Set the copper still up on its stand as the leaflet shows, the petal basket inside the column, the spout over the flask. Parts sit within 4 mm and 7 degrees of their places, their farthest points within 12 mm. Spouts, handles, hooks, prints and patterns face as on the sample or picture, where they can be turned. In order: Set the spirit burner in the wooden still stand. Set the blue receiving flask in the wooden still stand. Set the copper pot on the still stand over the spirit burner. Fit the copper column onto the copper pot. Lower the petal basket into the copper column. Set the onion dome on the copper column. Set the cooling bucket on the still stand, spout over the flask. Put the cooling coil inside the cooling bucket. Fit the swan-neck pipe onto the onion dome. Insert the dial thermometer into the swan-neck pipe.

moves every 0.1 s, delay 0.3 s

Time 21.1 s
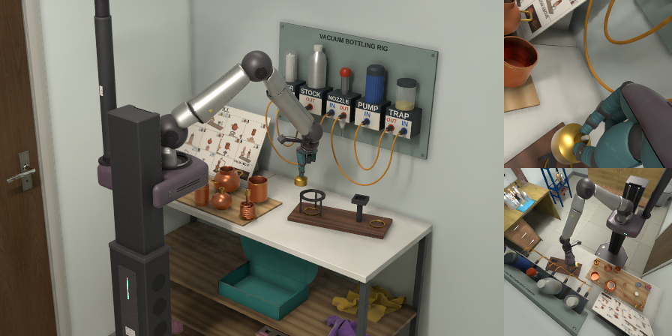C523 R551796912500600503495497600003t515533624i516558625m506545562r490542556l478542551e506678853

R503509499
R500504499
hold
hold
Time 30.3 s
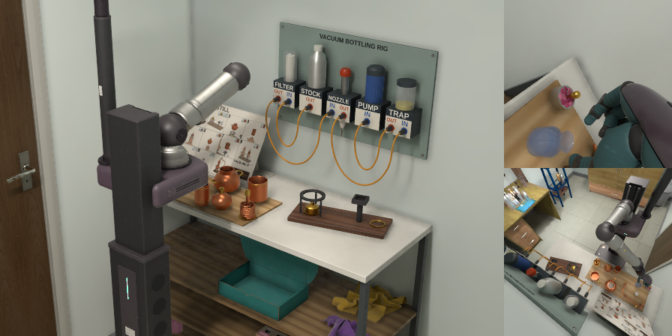C523 R416813969515593532409500542025t515519625i515575626m507543574r490540566l479539559e489703908

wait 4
R500502499
R502507500500501500500
R502514501
R502521501
R502523500
R501521499
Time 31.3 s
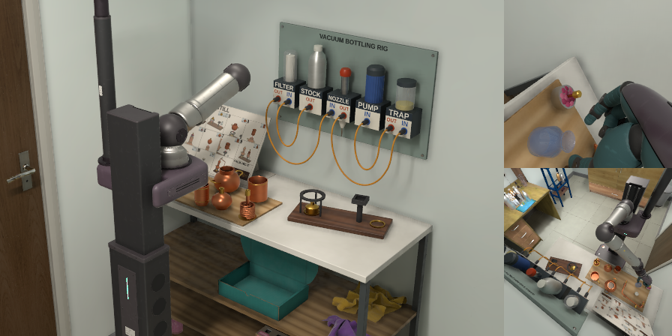C523 R416814969515593532410500543026t515519625i515575626m507543574r490540566l479539559e489704908

R500515499
hold
hold
hold
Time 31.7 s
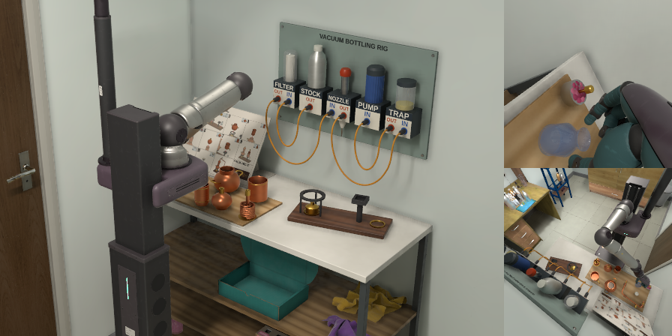C523 R416822970515593532410500543026t515519625i515575626m507543574r490540566l479539559e491712909

hold
Rt500506500i500494500
hold
Rt500506500i500494500
Rt500505500i500494500
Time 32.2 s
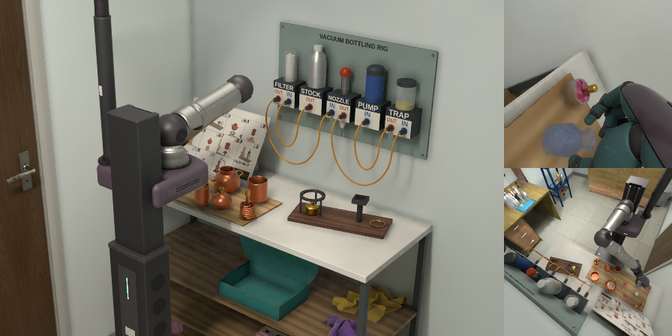C523 R416823970515593532410500543025t515519625i515575626m507543574r490540566l479539559e491715910

Rt500505500i500494500
Rt500505500i500493500
Rt500502500
Rt500504498i501494498
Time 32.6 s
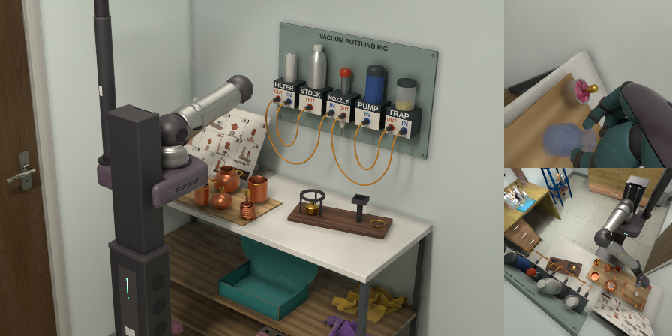C523 R416823970515593532410500543013t515526625i515566626m507543574r490540566l479539559e491715910

Rt501509497i502491497m500500498r500500497l500500498
Rt501513496i502489496m500500497l501500497
R501498498m500500497r500500497
R501490498i501489497m500500497r500500497l501501498
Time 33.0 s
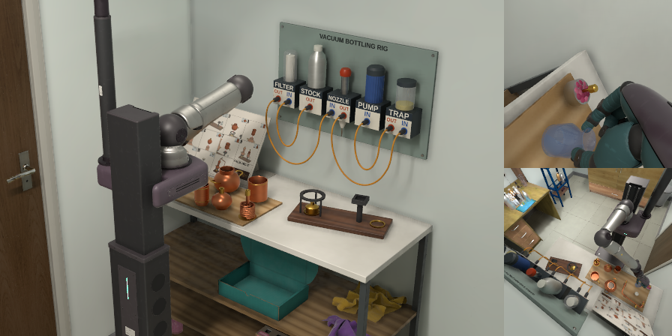C523 R416823970515593532410500543011t515527624i516563626m507543573r490540565l479539559e491715910

R501480497m500500497r500500497l501500498
R506466493500501500500m500500497r500500497l500500498
R513457487500502500500e501453481
R524454475500505500500m500500497r500501497l500500498e512451468
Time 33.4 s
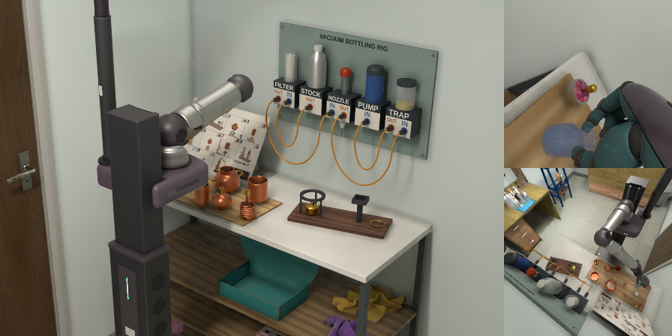C523 R417821970515593532410500543010t515529624i515563626m507544569r490540561l479540555e491712909

R534457465500507500500e521456456
R542463458500509500500m500500497r500501498l500501498e529465447
R546469454500510500500e531471440
R548474452500512500500e529476436
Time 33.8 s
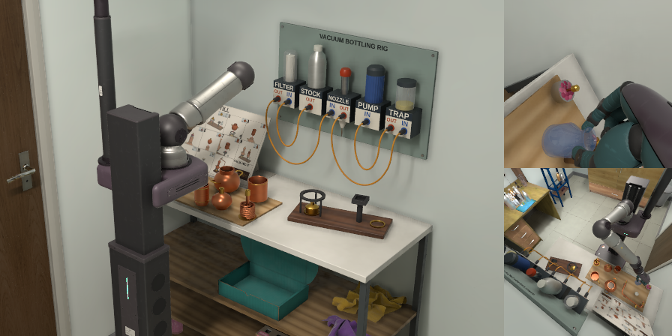C523 R421808965516593532411500546010t515529624i515563626m507544566r490540558l479540553e493701904

R549477451500513500500m500501499r500501499l500501499
R549480450500513500500
R549481450500512499500e519483423
R550483450500512499500i502488496r499501499
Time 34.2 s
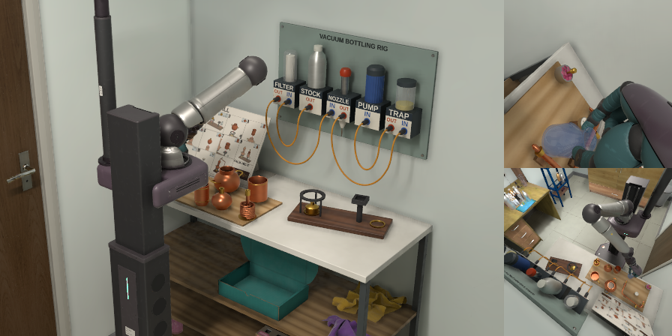C523 R439797948520593529419500558010t515529624i515563626m507544564r490541557l478541552e505689879

R550484449499513500500
R550486449499513500500e494480416
R550487449500513500500e483478418
R550487450500513500500e473475423
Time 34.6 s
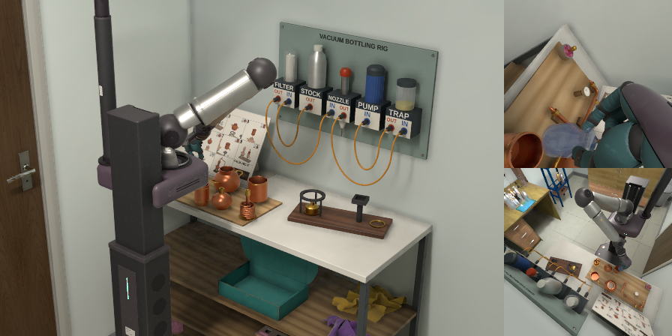C523 R456791932525593526428500569010t515529624i515563625m507545563r490542556l478542551e510684852

R551488450500513500500e462471430
R551488451499512500500e455469440
R553488452499512499500e450468453
R554487455500513499500e449468466
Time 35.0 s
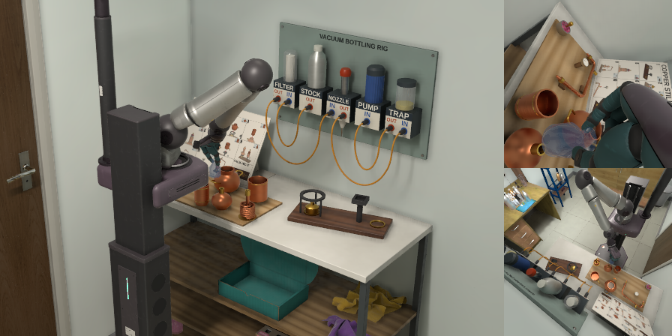C523 R473787915528593522439499579010t515529624i515563625m507545563r490542556l478542551e503676826

R556488456500513500500e451471478
R557488458500513500500e457475487
R558488459499513500500e464477498
R560488462499513500500e473480507
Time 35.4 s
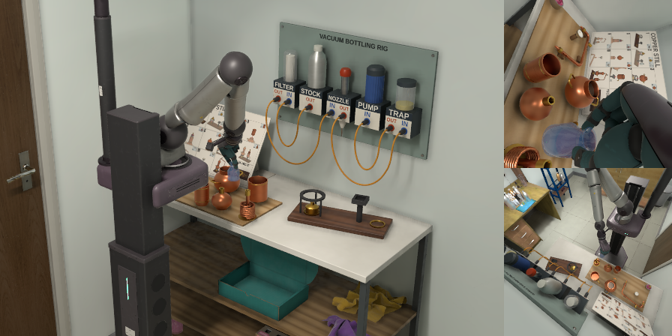C523 R491783899531593518451500587010t515529624i515563625m507545563r490542556l478542551e486666812

R562488464499513500500
R564488468500513500500
R565487471500513499500
R566488475500513499500e506501506
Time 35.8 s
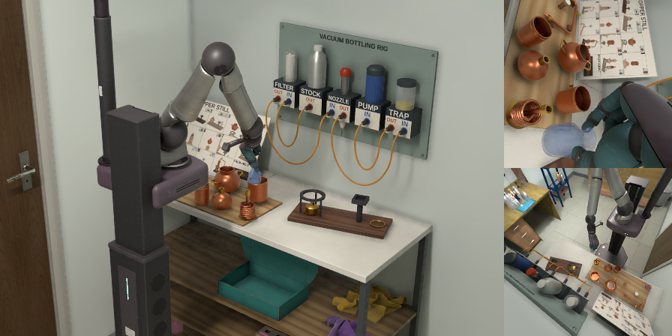C523 R511779886533593513464500593010t515529624i515563625m507545563r490542556l478542551e476659812

R567488479500512499500e512504506
R569489484500512500500e518507508
R570489489500513500500e522509511
R571490495500513500500e525509519
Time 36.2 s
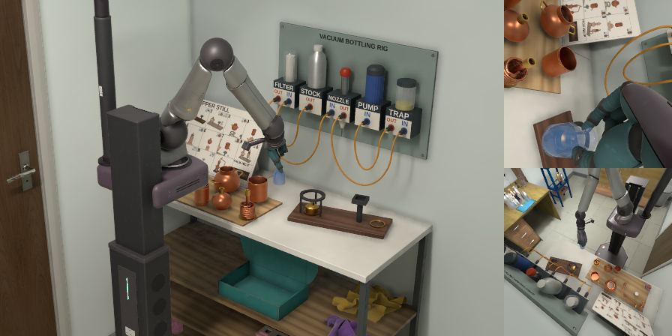C523 R530776878535593509476500597010t515529624i515563625m507545563r490542556l478542551e476658815

R571490501500513499500e527510526
R570490507499513499500e529513529
R570491512499513499500e530515530
R569494516500513499500e532518536
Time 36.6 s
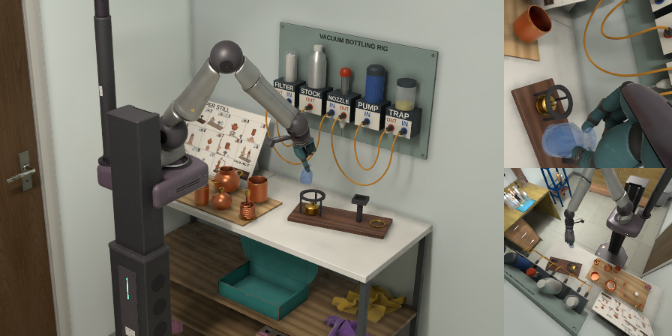C523 R556772874535594503492499600010t515529624i515563625m507545563r490542556l478542551e486662820

R569497518500513499500e533523538
R568504520500513499500e535529539
R567511520500513499500e536535541
R564521519500513499500
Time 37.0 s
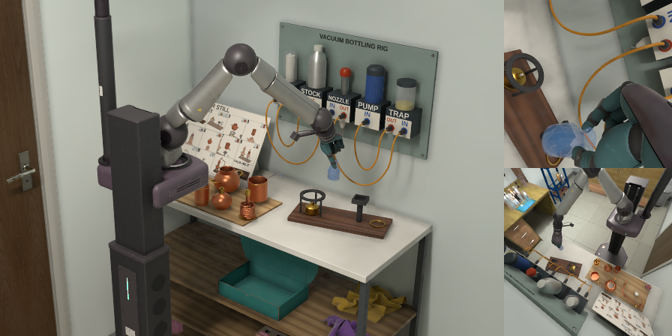C523 R577770877535594498505500600010t515529624i515563625m507545563r490542556l478542551e493665828

R560531518500512499500
R552542516500512499500
R544552513500512499500
R534560510500511499500
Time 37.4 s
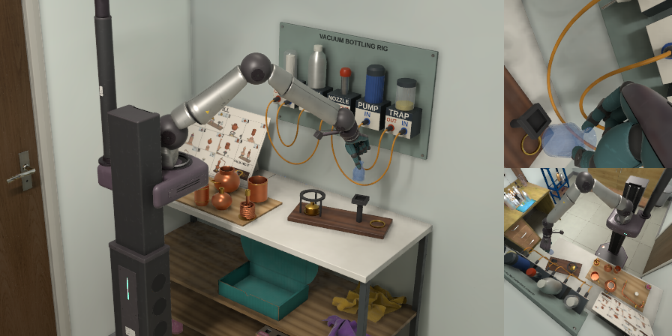C523 R602776884534594492521500598010t515529624i515563625m507545563r490542556l478542551e508680844

R525565507500510499500e524559514
R515566504500507499500e519555507
R508562502500505499500e515551502
R503550500
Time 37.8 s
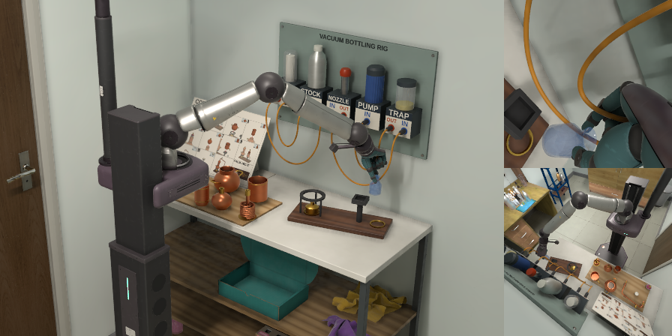C523 R615794888533594488533500594010t515529624i515563625m507545563r490542556l478542551e518699852

R501536500
R499520500
hold
hold
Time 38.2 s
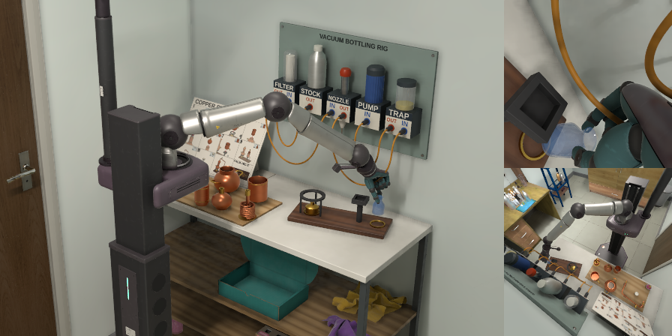C523 R618812889533594486537500593010t515529624i515563625m507545563r490542556l478542551e522713853

hold
hold
hold
hold
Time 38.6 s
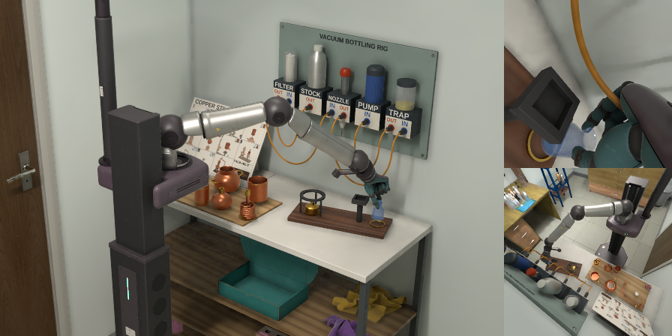C523 R618815889533593487537500593010t515529624i515563625m507545563r490542556l478542551e522715853

R497499501
hold
hold
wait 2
R498503498501500500500
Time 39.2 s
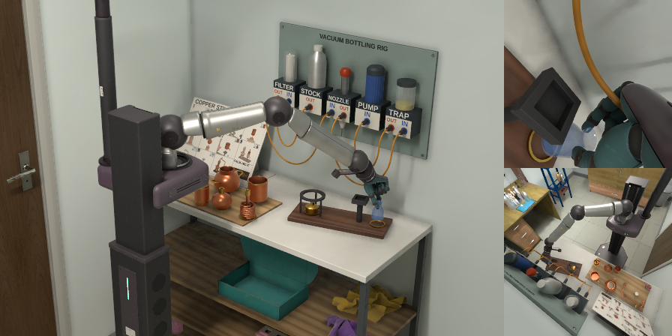C523 R618815889533593487537500593010t515529624i515563625m507545563r490542556l478542551e522715853

R498507496
R498512496
R498514498
R499512499
R499509500
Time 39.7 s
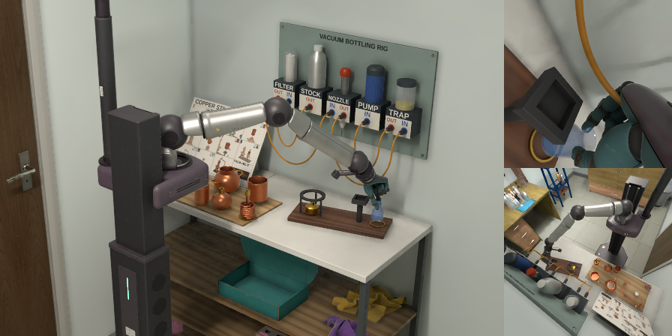C523 R618816889533594487537500593010t515529624i515563625m507545563r490542556l478542551e522716852

hold
hold
hold
hold
